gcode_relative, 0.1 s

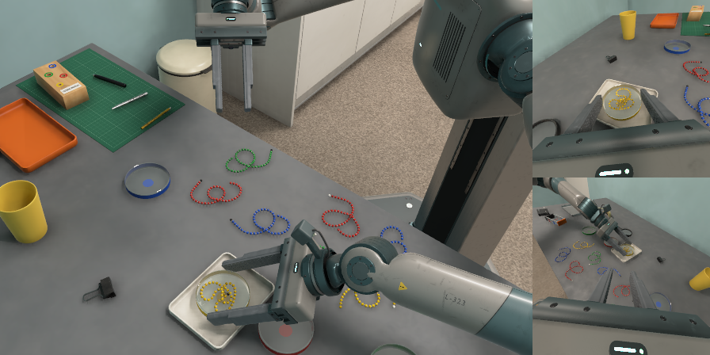R 565 110 193, 7 81 -59, 100 -9 0, 40. L 617 394 31, 78 -28 -56, -34 -94 0, 89. Camera 653 842 780, -14 -67 -73, -98 17 4

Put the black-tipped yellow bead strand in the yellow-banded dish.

T2 G91 G1 X0.1 Y-0.1 Z-1.3 A0.0 B0.0 C0.0 S83.4
